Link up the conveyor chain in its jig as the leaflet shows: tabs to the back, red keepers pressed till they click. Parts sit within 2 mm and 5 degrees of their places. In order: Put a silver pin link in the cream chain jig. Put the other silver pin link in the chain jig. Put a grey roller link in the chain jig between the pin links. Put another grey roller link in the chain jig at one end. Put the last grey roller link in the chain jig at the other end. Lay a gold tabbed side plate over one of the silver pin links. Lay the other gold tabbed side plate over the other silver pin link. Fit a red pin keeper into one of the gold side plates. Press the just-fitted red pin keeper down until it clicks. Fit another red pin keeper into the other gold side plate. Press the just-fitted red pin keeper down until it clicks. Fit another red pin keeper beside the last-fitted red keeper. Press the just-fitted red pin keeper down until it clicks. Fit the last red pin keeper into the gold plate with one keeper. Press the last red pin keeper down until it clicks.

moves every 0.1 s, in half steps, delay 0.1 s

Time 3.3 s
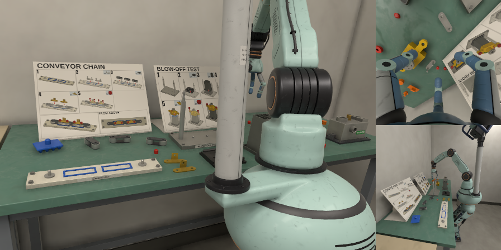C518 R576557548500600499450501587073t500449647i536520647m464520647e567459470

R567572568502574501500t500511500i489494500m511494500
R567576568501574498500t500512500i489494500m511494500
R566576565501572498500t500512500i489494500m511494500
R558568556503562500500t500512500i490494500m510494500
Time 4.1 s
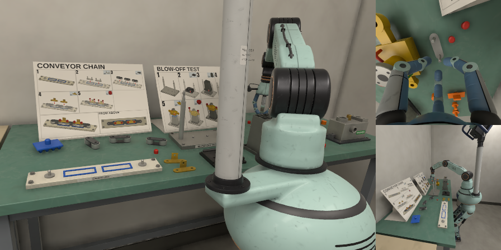C518 R599582570500600499532501595025t500477647i517510647m483510647e579490490

Rt500504499i496497498m504498498
Rt500511497i491495495m509495495
R500500500t500514495i487493492m513492492
Rt500497501i505503502m495503502
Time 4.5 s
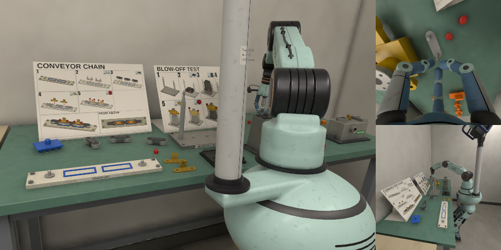C518 R600583571500600500535500594001t500488643i506503641m494503641e580493491

Rt500493504i510507505m490507505
hold
hold
R500510500i502501501m498501501
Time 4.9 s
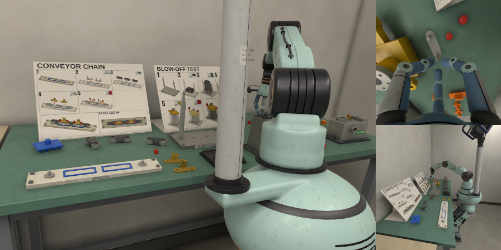C518 R600583571500600500535500594019t500481646i515509646m485509646e580493491

R498522499
R500532497
R500536497
R500532497
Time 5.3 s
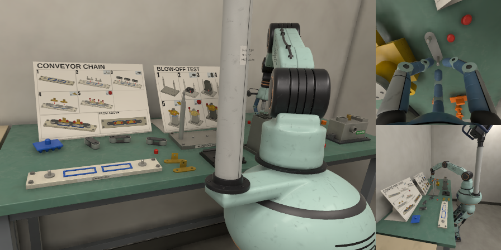C518 R599588570500600500534500594021t500481647i516509646m484509646e580494491

R498522499
R498512499
R500506500
hold
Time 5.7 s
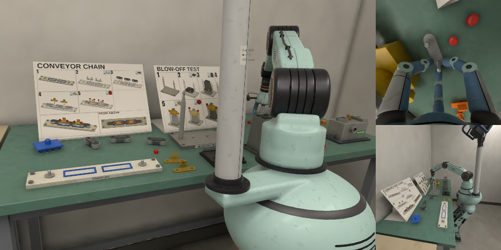C518 R599593570500600500534500594021t500481647i516509646m484509646e580497492

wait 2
Rt500505500i496498500m504498500
hold
Rt500505500i496498500m504497500
Rt500505500i496497500m504497500
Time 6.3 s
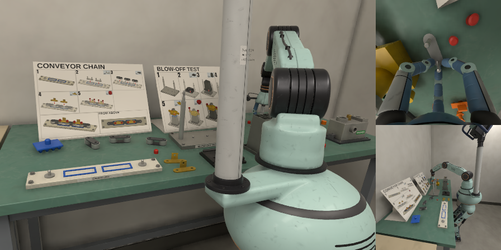C518 R599593570500600500534500594014t500485647i513508647m487508647e580497492

Rt500505500i496497500m504497500
Rt500505500i496497500m505498500
Rt500500499i499500500m505498500
Rt500499499i500500499m505497499
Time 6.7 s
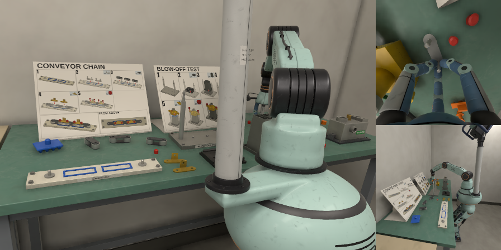C518 R599593570500600500534500594005t500490647i510506648m491505647e580497492

Rt500505498i494496497m504497497
Rt500511496i487492493m509495494
Rt500513494i485491491m511494492
hold
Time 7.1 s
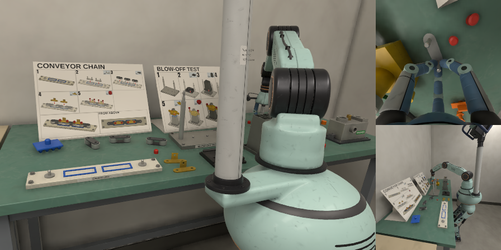C518 R599593570500600500534500594003t500490647i510506647m493504646e580497492

Rt500510495
Ri486490491
hold
hold
R500484500
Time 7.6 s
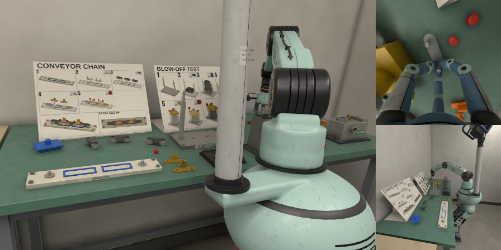C518 R599593570500600500534500594002t500491647i509506647m493504646e580497492

R497464498
R478438486500502500500
R456420472
R431420455t500512494i485489490m512494493
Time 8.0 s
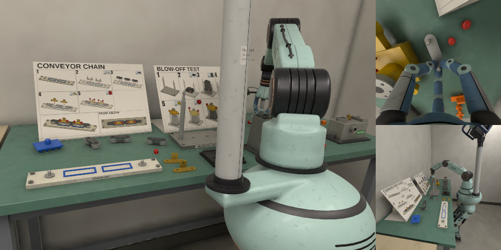C518 R595581567500600500535500594002t500491647i509506647m494503646e577486488

R413430442499502502500t500513493i483487489m514493492
R405434436t500515492i482486487m515492490
R407436437497502500500
R409436438497502500500
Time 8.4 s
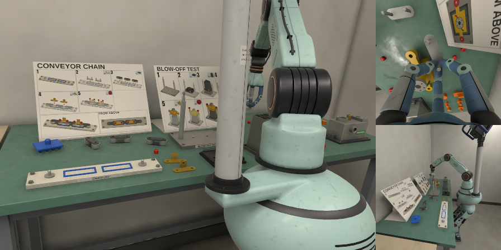C518 R575566555500600501536500593002t500491647i510505647m494503646e567466476

R405436436499502502500i482487487m515493490
R405438433498502503500
R405438430
R406440429
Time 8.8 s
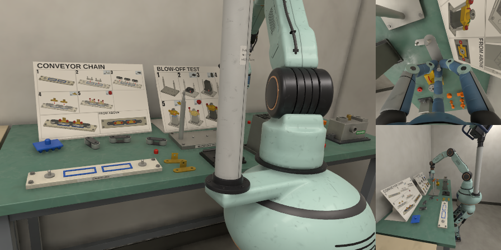C518 R555552540499600501538500593002t500491647i510506647m494503646e558452461

R407444427
R407446427
R408448426498500503500
R410452424
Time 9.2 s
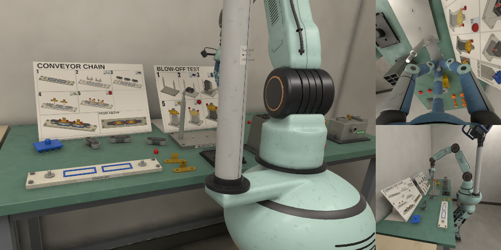C518 R534541525499600500538500593002t500491647i510506647m494503646e553443446

R406452422
R406460419
R405470413498500503500
R408486413t501514492i482486487m514493491
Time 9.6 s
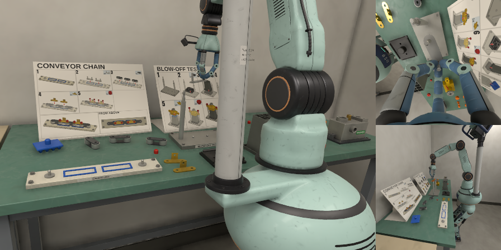C518 R514532507498600500538500593002t500491647i510506647m494503646e551438433

R409498411498502503500
R409512411
R410526407498502503500
R416542409498504503500
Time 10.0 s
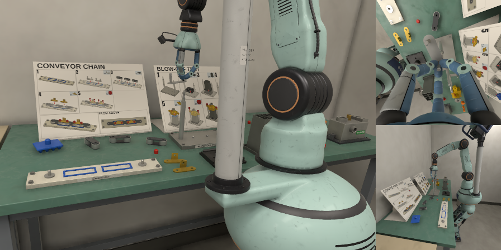C518 R497534490497600500539501592002t500491647i510505647m494503646e550436428

R421554412498504503500
R421560412499504502500
R424560412499504502500
R425564410498504503500
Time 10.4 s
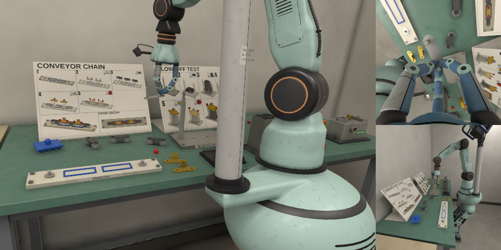C518 R477547468497600500542501591002t500491647i510505647m494503646e541438427

R427564414t501514492i482486486m513494492
R428566413498502503500t501514492
R426568412t501514492
R426568412t501514492
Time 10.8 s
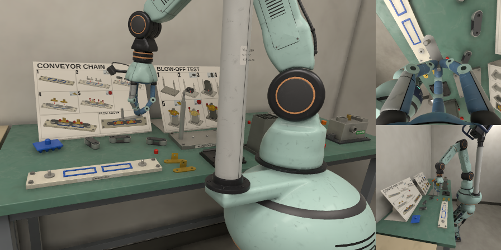C518 R464559452496600500543502590002t500491647i510505647m494504646e532441427

R426568412t501514492
R428570413498502503500t501515492
R430568417t501515492m512494492
R440558427t501515492
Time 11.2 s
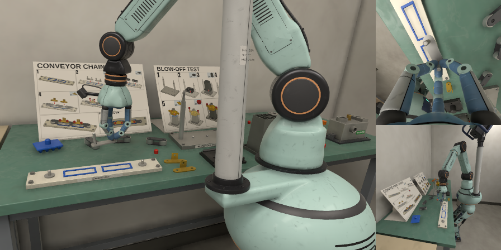C518 R447575431495600499544503590002t500491647i510505647m494504646e511451423

R450548437t502514492
R464534455t502514492i481486486
R478522473500500503500t502515492m512494493
R488512489t502515492
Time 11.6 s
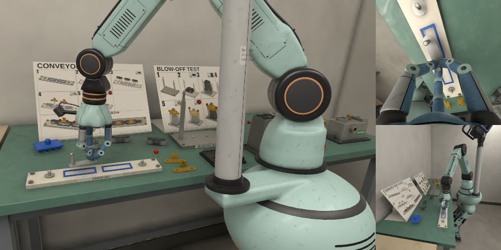C518 R439583421495600500544503590002t500491647i510505647m494504646e502458419

R494504495t502515492
R498500499t502515492
Rt502514492
Rt502514492
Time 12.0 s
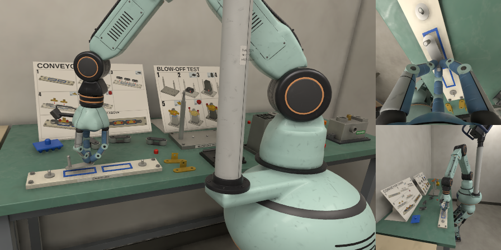C518 R438584420494600499544503590002t500491647i510505647m494504646e502458419

Rt502515492
Rt502515492m511494493
Rt502515492
Rt502515492
Rt502515491
R500502500t502515491
R500508500504504505500t502515492
